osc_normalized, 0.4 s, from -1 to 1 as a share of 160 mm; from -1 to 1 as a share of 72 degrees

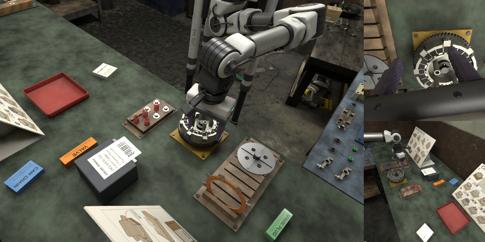R 764 89 116, 0 0 -100, -16 -99 0, 72. Base. Camera 1192 152 610, -64 -20 -74, -36 93 7

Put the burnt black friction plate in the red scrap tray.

[0.012, -0.070, -0.131, 0.005, 0.000, 0.108, -0.31, 0.000, 0.000, 0.000]
